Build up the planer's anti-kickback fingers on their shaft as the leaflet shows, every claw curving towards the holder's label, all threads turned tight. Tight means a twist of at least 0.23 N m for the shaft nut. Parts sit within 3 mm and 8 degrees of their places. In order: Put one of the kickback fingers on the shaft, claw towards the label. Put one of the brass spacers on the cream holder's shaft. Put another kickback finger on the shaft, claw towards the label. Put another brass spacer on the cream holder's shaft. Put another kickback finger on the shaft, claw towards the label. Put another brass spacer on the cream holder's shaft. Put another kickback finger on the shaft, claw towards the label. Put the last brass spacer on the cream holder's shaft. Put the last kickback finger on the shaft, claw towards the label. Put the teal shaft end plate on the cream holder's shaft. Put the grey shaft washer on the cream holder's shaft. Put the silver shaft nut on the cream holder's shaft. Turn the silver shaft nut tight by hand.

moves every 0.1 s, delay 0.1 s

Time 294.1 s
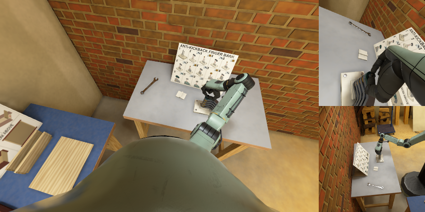C558 R579683382500600499445500583004t522539628i525570630m508552587r487549577e546637297

R500499498500539500500t501510496i501490495m500500496r500500497
R500499499500539499500t501509497m500500496r500500497
R500499499500538499500m500500496r500501497
R500499498500536499500m500500496r500501497
R500500498500535499500
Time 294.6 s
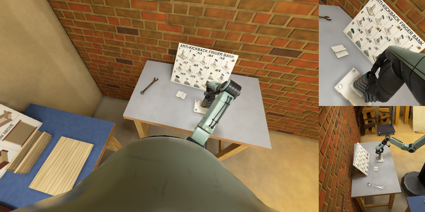C558 R579683381499600499514501599002t522540628i524571631m508552581r487549572e532651286

R500500498500535499500m500500496r500501497
R499500498500535499500
R499500498500534499500
R499500498500534499500m500502499r500501498
R499500498500535499500
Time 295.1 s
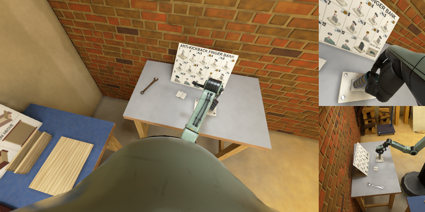C558 R579683380499600500576500565002t522540628i524571631m508553576r487551568e521654285

R499500498499536499500
R499500498499538500500
R498500498499539500500
R498499499499539499500
R498499499499539499500
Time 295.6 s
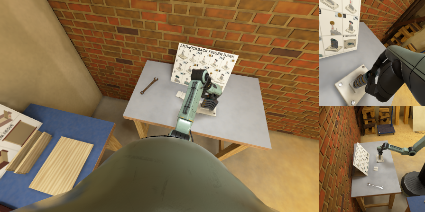C558 R579683380500600501600500499003t523540628i524571630m508554576r486551567e519648298

R498499499499540500500
R498499499499539500500
R498499499499527500500
R499499499499511500500
hold
